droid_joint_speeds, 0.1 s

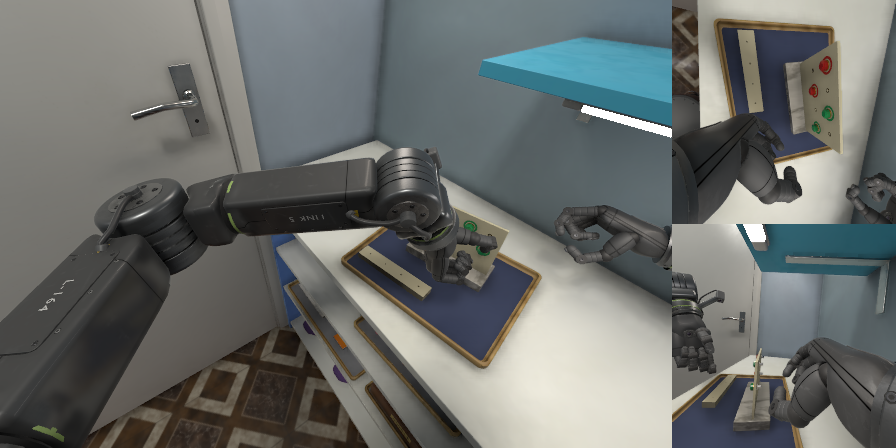R joints 37 80 -39 94 -20 52 135, 495 -307 123, 1 80 -60, 78 37 50, 7, tips 14 25 90, 15 54 92, 5 36 62, -8 34 56, -18 33 50. L joints 86 12 -79 103 -104 67 -2, 449 -177 126, 7 -95 -31, -21 -32 92, 14, tips 14 -20 91, 14 -58 92, 5 -37 62, -8 -33 56, -17 -33 50. Torso joints 551. Base. Camera 137 6 449, 75 7 -66, 10 -100 0

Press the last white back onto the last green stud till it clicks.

done
